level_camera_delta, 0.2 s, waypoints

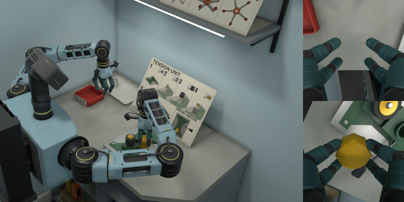R 34 1031 1173, 0 100 1, 8 -1 100, 33, tips 19 -25 130, 19 25 130, -19 26 130, -19 -26 130. L -177 998 1493, 0 100 0, 70 0 -71, 38, tips 19 27 131, 19 -27 131, -19 -27 131, -19 27 131. Base. Camera 1954, 3 58 82, 100 -6 0

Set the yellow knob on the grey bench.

R536532465499514499485t499525490i502461479m501460479r501541478 L500500500500500500501t500500500i500501501m500501501r500499501 B500500500
